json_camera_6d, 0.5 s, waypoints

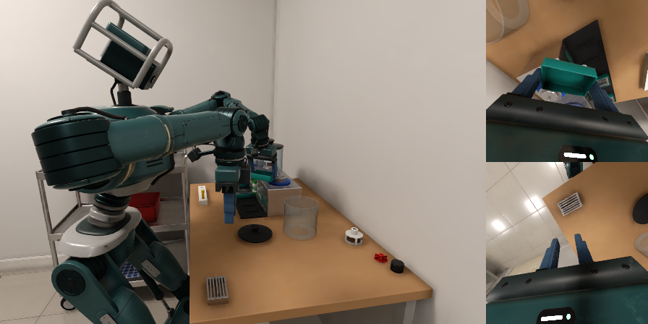R -29 119 637, -1 97 25, 8 -25 97, 30. L 81 46 1115, 12 89 45, -86 -14 50, 89. Base. Camera 504, 0 -97 -25
{"right": {"position": [-0.029, 0.119, 0.637], "rotation": [-0.997, -0.025, 0.078, 0.082, -0.247, 0.966], "gripper": 0.030}, "left": {"position": [0.081, 0.046, 1.115], "rotation": [-0.502, 0.443, -0.743, -0.857, -0.136, 0.498], "gripper": 0.089}, "base": [0.000, 0.000, 0.000]}

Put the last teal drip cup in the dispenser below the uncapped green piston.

{"right": {"position": [-0.029, 0.118, 0.637], "rotation": [-0.997, -0.024, 0.078, 0.082, -0.248, 0.965], "gripper": 0.030}, "left": {"position": [0.081, 0.045, 1.116], "rotation": [-0.501, 0.444, -0.743, -0.857, -0.133, 0.498], "gripper": 0.084}, "base": [-0.011, -0.024, 0.235]}
